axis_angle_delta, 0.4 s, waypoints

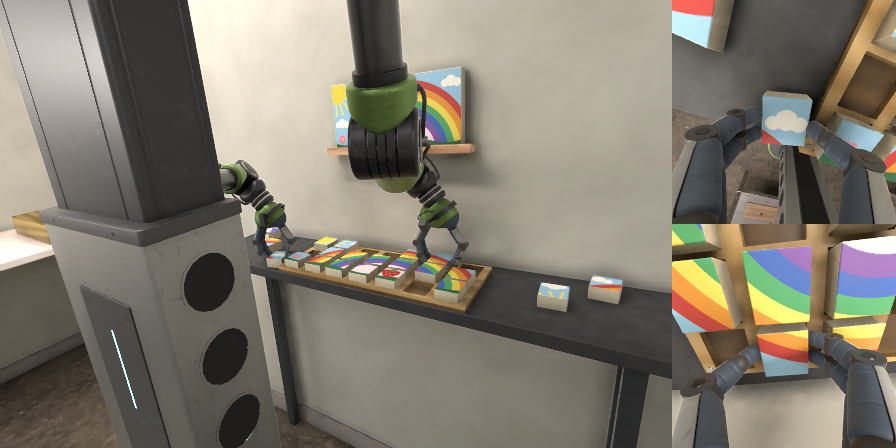R 490 -148 36, 6 1 -100, 1 100 1, 50, tips 0 -34 145, 12 32 146, -12 33 146. L 364 280 32, 5 1 -100, 24 -97 0, 45, tips 0 32 145, 12 -30 147, -12 -30 146. Base. Camera -329 -454 408, 77 57 -29, 57 -82 -10

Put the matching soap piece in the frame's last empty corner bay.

right position: 0.0 -0.1 2.4; rotation: 0.58 -0.81 0.08 0.3; gripper: 5.4; thumb: 0.0 0.1 0.0; index: 0.0 0.6 0.1; middle: 0.0 0.2 0.0
left position: 0.0 0.0 2.5; rotation: 0.99 0.10 -0.11 0.1; gripper: 3.0; thumb: 0.0 -1.4 -0.3; index: 0.0 1.1 -0.3; middle: 0.0 1.0 -0.2
base: 0.0 0.0 0.0
